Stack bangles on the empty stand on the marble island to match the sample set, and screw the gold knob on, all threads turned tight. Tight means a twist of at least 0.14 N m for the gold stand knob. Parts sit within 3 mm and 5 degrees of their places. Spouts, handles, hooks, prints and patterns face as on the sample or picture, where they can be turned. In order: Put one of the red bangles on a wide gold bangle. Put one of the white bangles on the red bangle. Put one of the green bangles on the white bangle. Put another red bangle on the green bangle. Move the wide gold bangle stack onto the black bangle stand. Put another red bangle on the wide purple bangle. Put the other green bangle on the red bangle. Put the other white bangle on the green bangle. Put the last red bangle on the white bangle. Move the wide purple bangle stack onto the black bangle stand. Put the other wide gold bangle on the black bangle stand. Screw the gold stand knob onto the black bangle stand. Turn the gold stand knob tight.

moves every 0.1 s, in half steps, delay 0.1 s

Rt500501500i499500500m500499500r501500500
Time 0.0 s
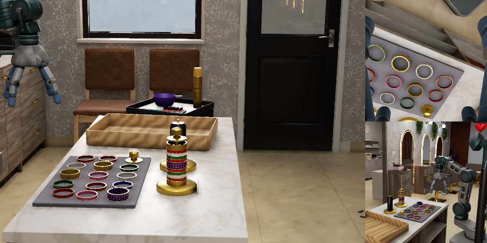C513 R386584707500600500541500591160t500407658i593500658m500593658r407500658e322544729

R500498500t500512500i488500500m500488500r512500500
R500494500
R500494500t500511499i489500499m500489499r511500499
R500496500t500511499i490500499m500490499r510500499
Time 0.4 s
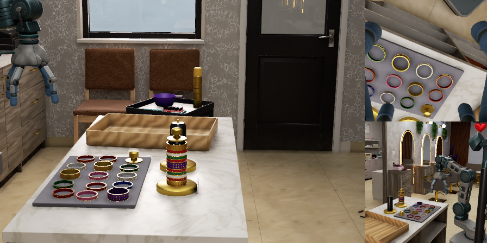C513 R386583707500600500541500591146t500418658i583500658m500583658r417500658e322544729

Rt500512500i489500500m500489500r511500500
Rt500512500i488500500m500488500r512500500
Rt500513500i488500500m500488500r512500500
Rt500512500i488500500m500488500r512500500
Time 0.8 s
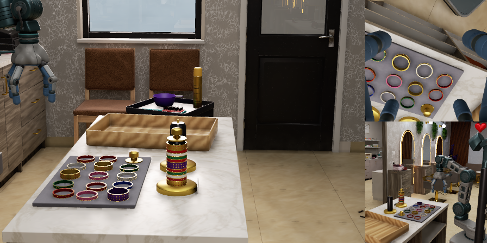C513 R386583707500600500541500591119t500432657i570500658m500570658r430500658e322544729

R500498500t500512500i488500500m500488500r512500500
R500488500t500512500i488500500m500488500r512500500e500488500
R500470500t500512500i488500500m500488500r512500500e500470500
R500454500t500512500i488500500m500488500r512500500e500458500
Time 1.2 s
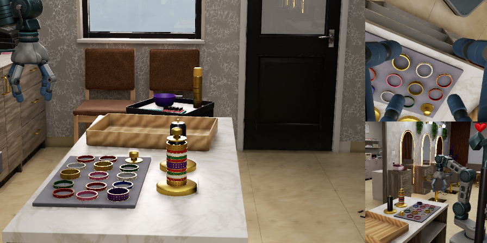C513 R386580707500600500541500591085t500450657i554500658m500554658r446500658e322541729

R500448500t500505500i488500500m500488500r512500500e503456500
R500450500t500504500i495500500m500495500r505500500e503458500
R500456500t500502500i495500500m500495500r505500500e500458500
R500466500t500507499i491500498m500491498r509500498e497458500
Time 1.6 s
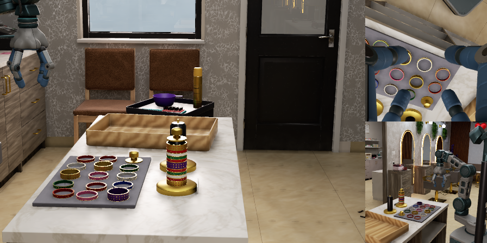C513 R386570707500600500541500591070t500456657i545500658m500545658r455500658e323534729

R500482500t500501500i498500500m500498500r502500500e494468500
hold
Ri502500501m500502501r498500501
Ri501500500m500501500r499500500
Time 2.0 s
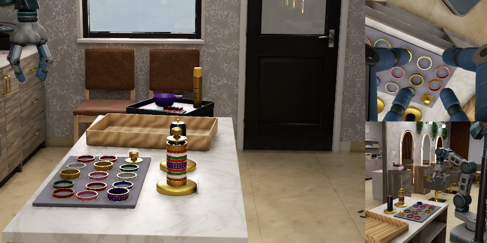C513 R386567707500600500541500591064t500459657i542500657m500542657r458500657e322528729

hold
hold
B505500504
B517500514
B531501527
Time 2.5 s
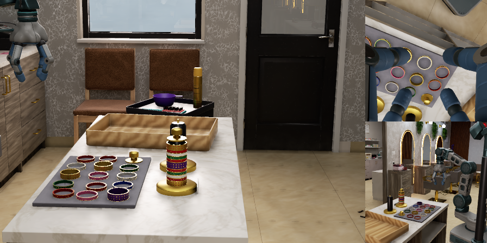C513 R387567708500600500541500591065t500458657i542500657m500542657r458500657e325528729

B544502538
B553502544
B557502546
R501500501 B557503547
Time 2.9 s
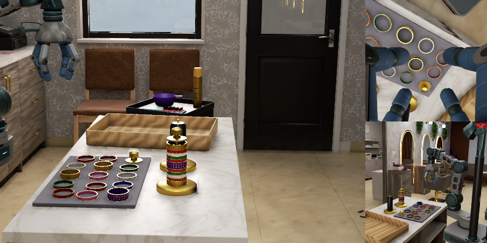C513 R411567713500600500530500595065t500458657i542500657m500542657r458500657e349528726

B554502545
B546502537
B534501527
R496498498 B520501517
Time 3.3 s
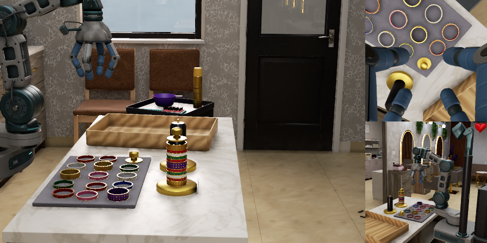C513 R437567722500600500517500599065t500458657i542500657m500542657r458500657e371528727

R496498498
hold
hold
hold
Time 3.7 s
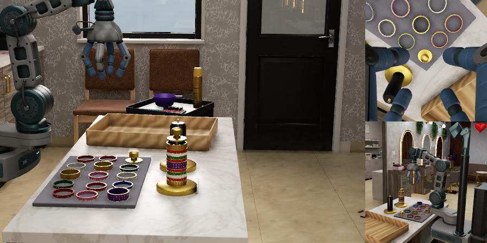C513 R440567723500600500516500599065t500458657i542500657m500542657r458500657e373528727

hold
hold
R498504504500510500500
R498512510500522500500
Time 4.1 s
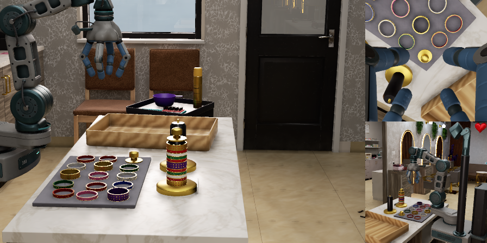C513 R440567723500600500516500599065t500458657i542500657m500542657r458500657e373528727

R499534517500526500500
R498558521500526500500
R496582525500526500500
R496596528500526500500
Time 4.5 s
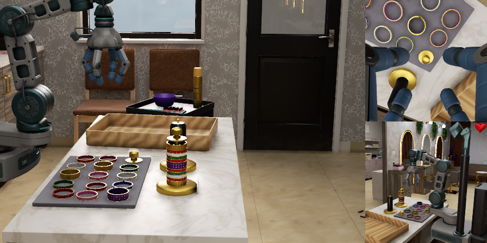C513 R440574726500600500532500595065t500458657i542500657m500542657r458500657e370528729

R496600528500526500500
R498602527500526500500
R498602524501526499500
R498602521501526499500
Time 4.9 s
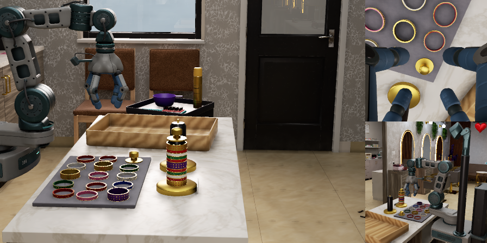C513 R439598733499600500552500586065t500458657i542500657m500542657r458500657e367529732

R498602518500528500500
R498602516499526499500
R498594513499526499500
R497580508501524499500
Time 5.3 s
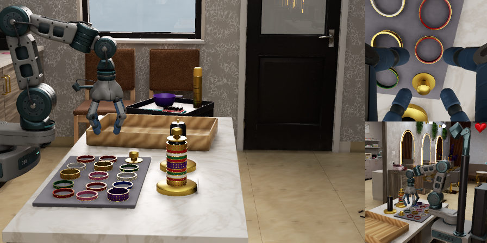C513 R439620737500600500568501574065t500458657i542500657m500542657r458500657e373528734

R498560504501516499500
R500540500
R501518501
R501504501
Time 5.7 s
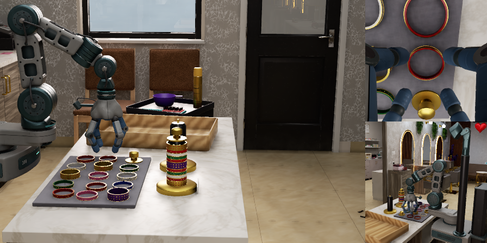C513 R438631737500600500575500567065t500458657i542500657m500542657r458500657e378528735

hold
hold
R499516499
R499530499
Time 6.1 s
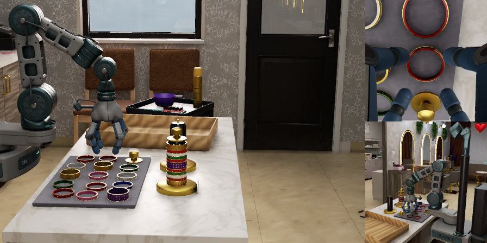C513 R439632738500600500574500567065t500458657i542500657m500542657r458500657e379528735

R500534497
R501526499
R500516500
hold
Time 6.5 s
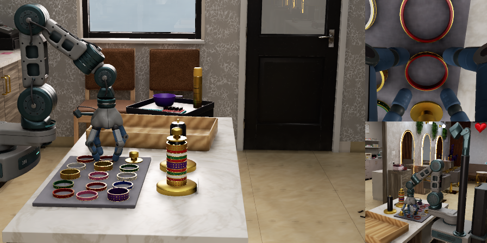C513 R439638737500600500574500567065t500458657i542500657m500542657r458500657e383528735

hold
Rt500505500i495500500m500495500r505500500
hold
Rt500505500i495500500m500495500r505500500
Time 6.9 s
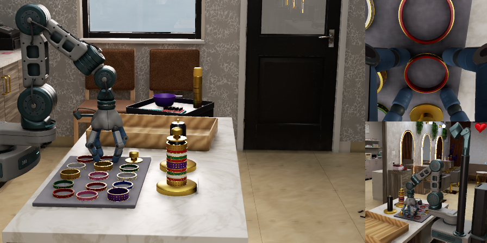C513 R439639737500600500574500567058t500462657i539500657m500539657r461500657e383528735

Rt500505500i495500500m500495500r505500500
Rt500501500i495500500m500500501r505500500
Rt500502499i497500499m500497499r503500499
Rt500505498i493500497m500491497r508500497
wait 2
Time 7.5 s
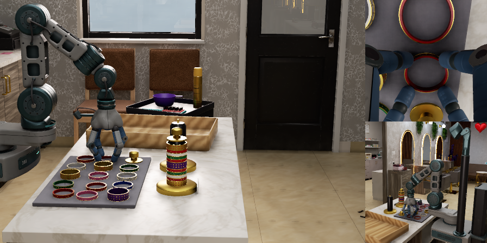C513 R439639737500600500574500567048t500466656i533500656m500533656r467500656e383527735

Rt500503499i495500499r505500499
Rt500504499i495500499m500496499r504500499
Rt500504499i495500499m500495499r504500499
Rt500504500i494500499m500494499r506500499
R499502499t500503499i493500498m500493498r507500498
R499486496t500504499i492500497m500492497r508500497
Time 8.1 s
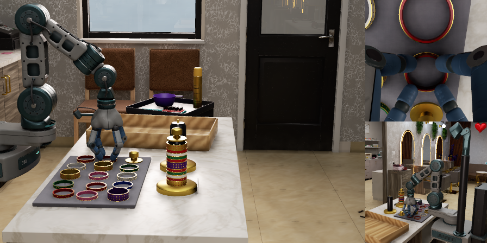C513 R439638737500600500574500567040t500471656i529500655m500530656r471500655e383528735

R499470490i491500496m500490496r509500496
R498460469t500505498
R497464445
R497478423
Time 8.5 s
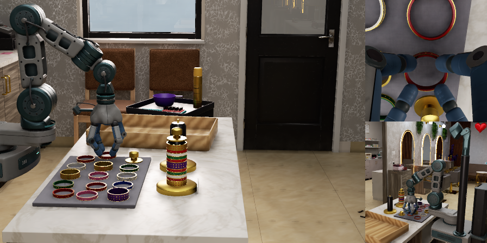C513 R438633735500600500574500567040t500471656i529500655m500529656r471500655e378528734

R496494414i490500497
R497504429
R497506453
R499504479
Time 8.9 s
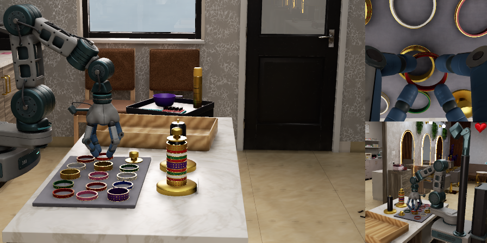C513 R438631718500600501574499567040t500471656i529500656m500529656r471500655e377528729

hold
hold
hold
R501506501
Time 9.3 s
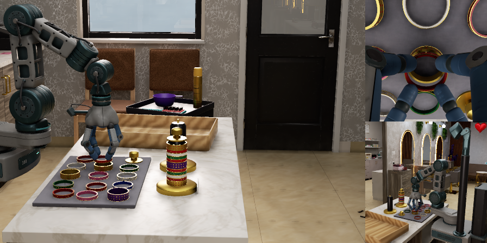C513 R437631716500600500574500567040t500471656i529500656m500529656r471500655e377528728

R501512501
R501514501
R500512500i491500496r509500497
R500508500t500501499i496500498m500496498r504500498
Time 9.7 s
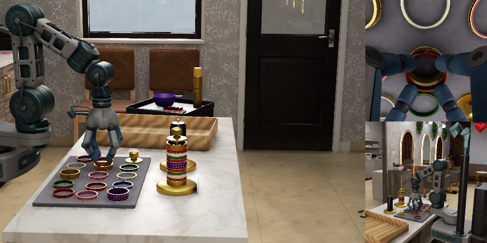C513 R438634716500600500574500567040t500471656i529500656m500529656r471500655e380528727

Rt500493501i505500501m500505501r495500501
Rt500488502i512500502m500512502r488500502
Rt500488502i514500502m500513502r487500502
Ri513500501
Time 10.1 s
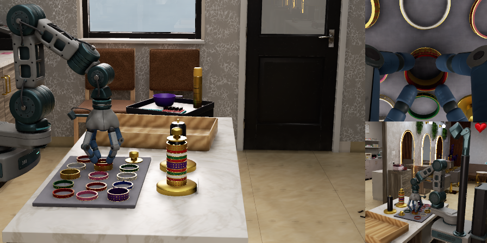C513 R438634716500600500574500567055t500462657i535500657m500536657r464500656e380528727

Ri505500500
Ri501500500
hold
Ri499500500
Ri499500500
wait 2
R497486500
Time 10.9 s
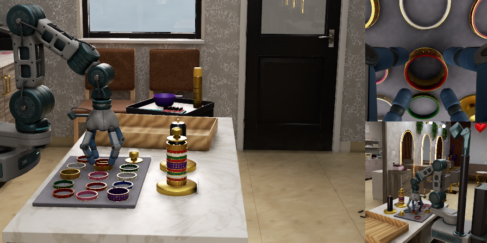C513 R438634716500600500574500567065t500458657i542500657m500542657r458500657e380528727

R492472500
R467474500
R445484503
R448496503e436508473
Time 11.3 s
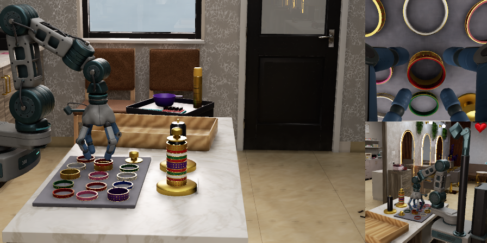C513 R433630716500600500574500567065t500458657i542500657m500542657r458500657e374528728

R460502502e453502432
R463508499e464498418
R463508499e470498433
R465506503e473498448
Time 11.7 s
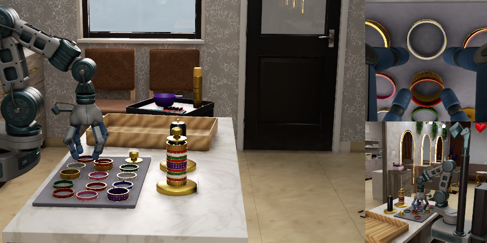C513 R424631716500600500574500567065t500458657i542500657m500542657r458500657e362529718

R465506503e474498455
R465508503e477498461
R472506502e484500474
hold
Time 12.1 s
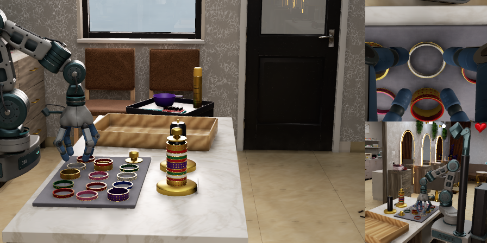C513 R417632717500600500574500567065t500458657i542500657m500542657r458500657e357528708

R499502501
hold
hold
R500508500
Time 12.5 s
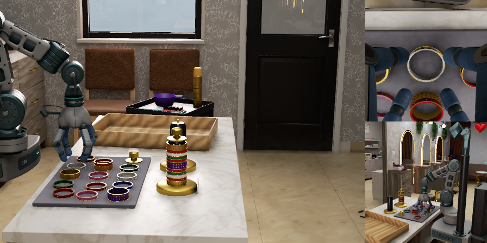C513 R416632717500600500574500567065t500458657i542500657m500542657r458500657e356528706

R501524499
R501532499
R500532500
R497522500
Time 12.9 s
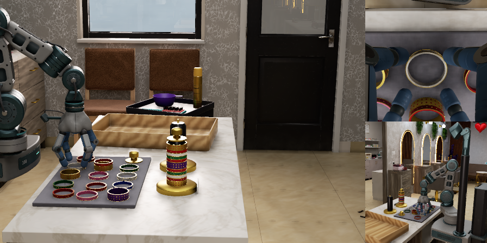C513 R416638717500600500574500567065t500458657i542500657m500542657r458500657e361528707

hold
hold
Rt500501500i499500500m500499500
Rt500505500i495500500m500495500r504500500
hold
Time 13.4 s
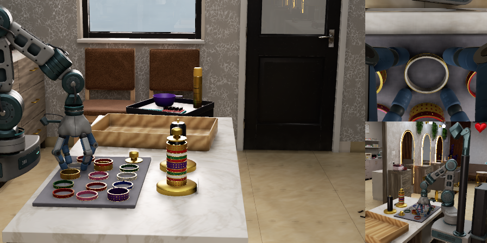C513 R416639717500600500574500567065t500458657i542500657m500542657r458500657e361528707

Rt500505500i496500500m500496500r504500500
Rt500505500i496500500m500495500r504500500
Rt500499500i495500500m500501500r504500500
Rt500499500i501500500r500500501
Rt500504499i495500498m500493498r505500499
Rt500509497i489500496m500487496r511500496
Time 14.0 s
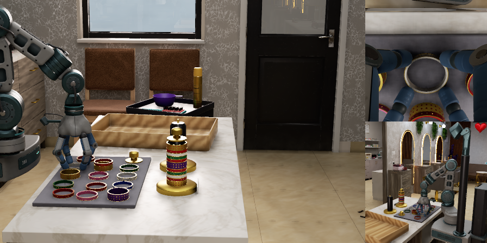C513 R416639717500600500574500567058t500462658i537500658m500539658r462500658e361528707

Rt500512496i484500494m500483494r516500494
Rt500506498i491500497m500491497r508500497
Rt500502500i497500500m500497500r503500500
Ri497500500m500497500r502500500
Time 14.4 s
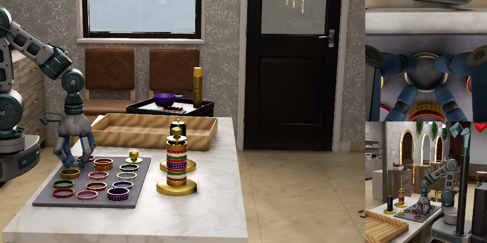C513 R416639717500600500574500567040t500471655i529500654m500530655r470500655e361528706

Rt500501500i496500499m500495499r504500499
Rt500502500i495500499m500494499r505500499
Rt500503499i494500498m500493498r506500498
R501496499t500504499i492500498m500492497r507500498
R503482500i491500497m500491497r508500497e490500490
R510462499e486500485
R518448499e488500490
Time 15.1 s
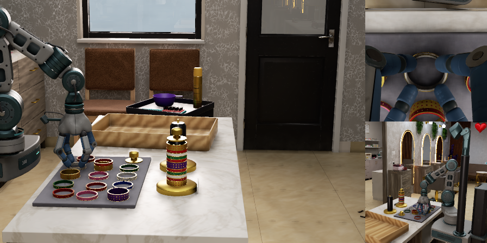C513 R416636717500600500574500567040t500471655i529500655m500529655r470500655e359528705

R540452498e510500499
R561468498
R571486497
R572502498
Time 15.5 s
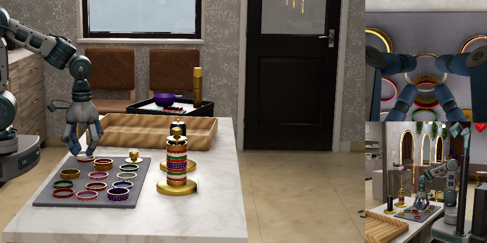C513 R424628716500600500574500567040t500471655i529500655m500529655r470500655e362528705

R561510498
R544512497
R524508499
R508502500
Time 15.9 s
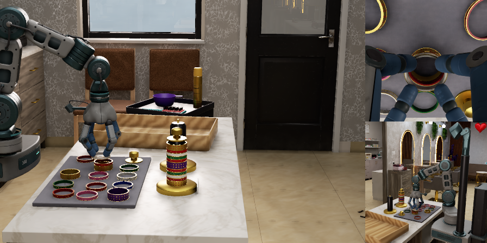C513 R437629716500600501574500567040t500471655i529500655m500529655r470500655e375529708

hold
hold
R500502500
R499508501
